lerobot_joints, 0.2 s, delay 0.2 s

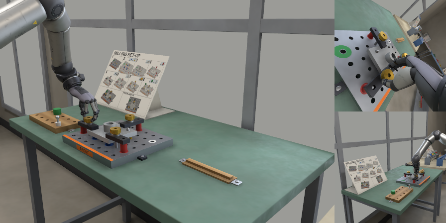R joints 129 28 19 101 104 74 -28, 465 -280 90, 1 1 -100, -27 -96 -1, 23, tips 10 23 104, 21 57 105, 6 62 104, -9 36 47. Torso joints 757. Base. Camera -480 -826 421, 93 25 -28, 26 -96 0
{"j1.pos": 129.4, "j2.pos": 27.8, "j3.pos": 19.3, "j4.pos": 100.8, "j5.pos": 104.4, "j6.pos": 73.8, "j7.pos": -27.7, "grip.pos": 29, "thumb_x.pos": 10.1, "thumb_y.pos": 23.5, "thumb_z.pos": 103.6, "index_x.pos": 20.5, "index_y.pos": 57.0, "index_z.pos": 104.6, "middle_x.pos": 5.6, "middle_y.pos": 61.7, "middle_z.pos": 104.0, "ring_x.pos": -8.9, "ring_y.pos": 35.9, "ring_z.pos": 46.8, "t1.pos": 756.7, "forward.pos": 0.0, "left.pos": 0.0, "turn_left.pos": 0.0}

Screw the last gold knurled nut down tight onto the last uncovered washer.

{"j1.pos": 129.6, "j2.pos": 28.0, "j3.pos": 19.2, "j4.pos": 100.9, "j5.pos": 104.7, "j6.pos": 74.0, "j7.pos": -27.5, "grip.pos": 11, "thumb_x.pos": 22.2, "thumb_y.pos": 56.5, "thumb_z.pos": 88.7, "index_x.pos": 17.3, "index_y.pos": 41.0, "index_z.pos": 98.9, "middle_x.pos": 4.5, "middle_y.pos": 47.1, "middle_z.pos": 98.9, "ring_x.pos": -8.9, "ring_y.pos": 36.0, "ring_z.pos": 46.7, "t1.pos": 756.7, "forward.pos": 0.1, "left.pos": 0.0, "turn_left.pos": 0.0}
